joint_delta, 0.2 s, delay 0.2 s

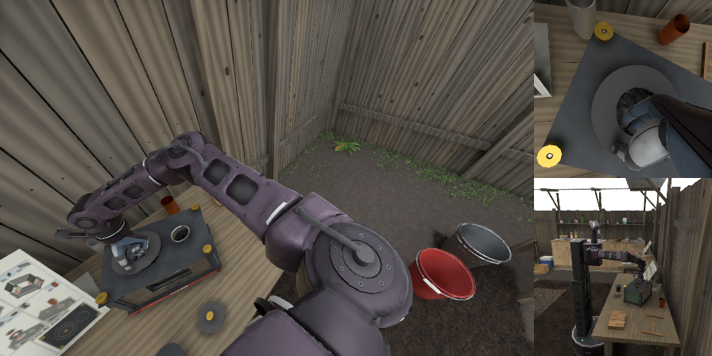R joints 90 10 -115 70 106 -67 100, 500 37 911, -51 47 -72, 49 -53 -69, 8, tips 13 35 101, 21 56 105, 5 54 106, -8 36 47, -18 35 42. Torso joints 712. Base. Head -52 46. Camera 103 -65 1434, 43 -55 -72, -79 -62 0

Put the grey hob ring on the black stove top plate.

R513501489524483502530492t504515493i498486495m500484491r500500500l500500500 B500500500
